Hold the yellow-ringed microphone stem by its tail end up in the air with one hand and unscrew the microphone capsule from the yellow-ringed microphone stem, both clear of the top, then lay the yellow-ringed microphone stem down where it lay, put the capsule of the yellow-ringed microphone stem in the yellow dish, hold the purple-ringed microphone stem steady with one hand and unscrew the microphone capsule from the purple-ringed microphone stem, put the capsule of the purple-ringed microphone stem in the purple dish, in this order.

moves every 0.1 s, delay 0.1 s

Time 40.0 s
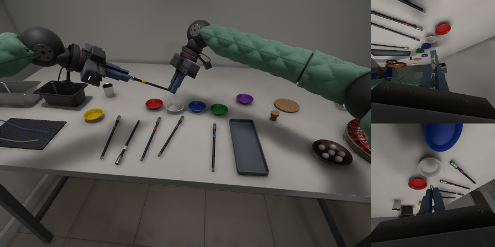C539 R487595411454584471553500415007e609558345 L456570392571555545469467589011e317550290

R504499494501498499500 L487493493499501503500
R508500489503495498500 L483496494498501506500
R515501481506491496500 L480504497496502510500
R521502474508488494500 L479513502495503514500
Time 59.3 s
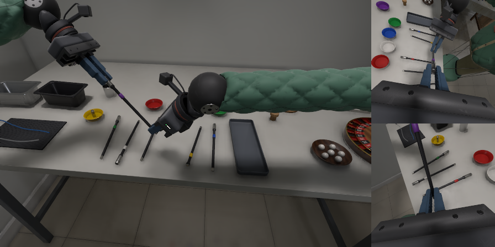C539 R477594357434571527537500593007e638549330 L450562368564572474492473404011e321546300

L500498499464460514500e501495501
L500497499465460514500
L500497499465461515500
L500498499464460515500
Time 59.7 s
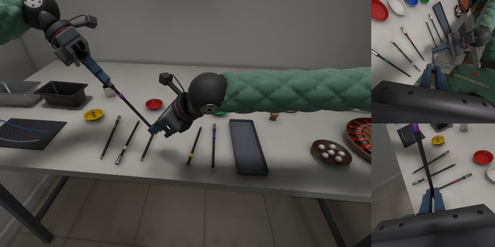C539 R477594357434570527537500593007e638549331 L450562368565572474551434445011e321544300

L500498499465461515500
L499498499464460515500
L500497499464460515500
L500497499464460515500e501496502
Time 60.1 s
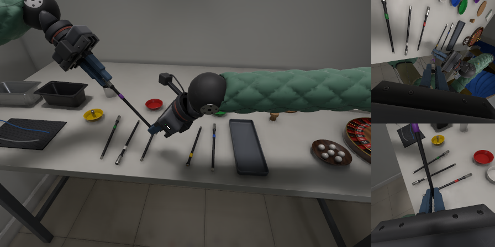C539 R477594357434571527537500593007e638549331 L450562368565572474576439522011e321544300

L500497499465460515500
L499497499464459515500
L499498499464460515500
L499497500464460515500e502496503
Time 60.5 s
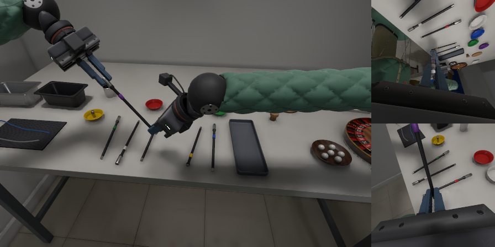C539 R477594357434571526537500593007e638549331 L449563368565571474551484584011e321544299

L500497500465460515500
L500497499465461515500
L500497499466463514500e501496502
L499497499480477509500
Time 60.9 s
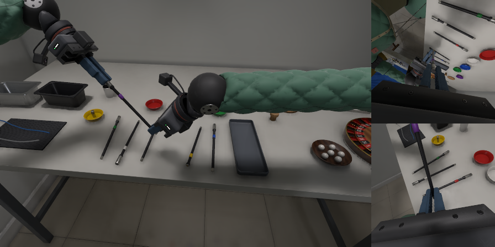C539 R477594357434571526537500593007e638549331 L449562368565571474494539592011e321542299

hold
L500497499499499500500
L500497500500500500500
hold
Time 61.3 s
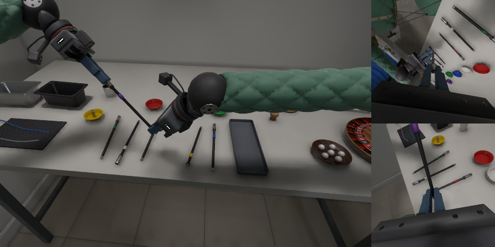C539 R477594357434571527537500593007e638549331 L449562368565571474486545588011e321542299

L500497499501501500510
L500498498501500500509
L501499498500500500500
hold
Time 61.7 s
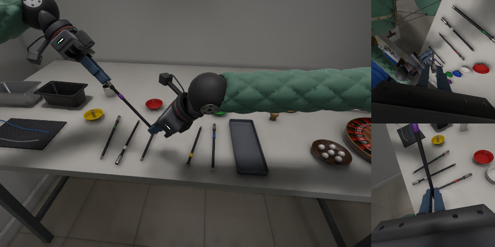C539 R477594357434571526537500593007e638549331 L449562368565572474486545588020e321542299

L501499499503503499500
L501499499516517494500
L501498498529532488500
L501498498535539485500
